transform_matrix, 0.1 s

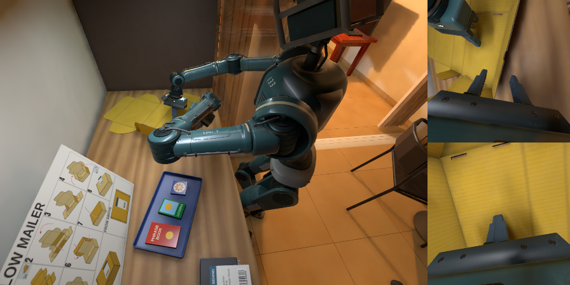R 555 -29 17, -1 27 -96, 100 9 1, 0. L 411 30 92, 47 -18 -86, -88 -7 -47, 50. Base. Camera 84 661 743, 22 -63 -74, -92 -39 6
right matrix: -0.089 0.996 -0.011 0.555 0.958 0.088 0.272 -0.029 0.272 0.014 -0.962 0.017; gripper: 0.000
left matrix: -0.025 -0.880 0.474 0.411 -0.981 -0.069 -0.180 0.030 0.192 -0.470 -0.862 0.092; gripper: 0.050
base: 0.000 0.000 0.000

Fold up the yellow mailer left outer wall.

right matrix: -0.086 0.996 -0.024 0.552 0.960 0.090 0.267 -0.030 0.268 0.000 -0.963 0.000
left matrix: -0.024 -0.860 0.510 0.427 -0.984 -0.069 -0.161 0.010 0.174 -0.506 -0.845 0.066; gripper: 0.043
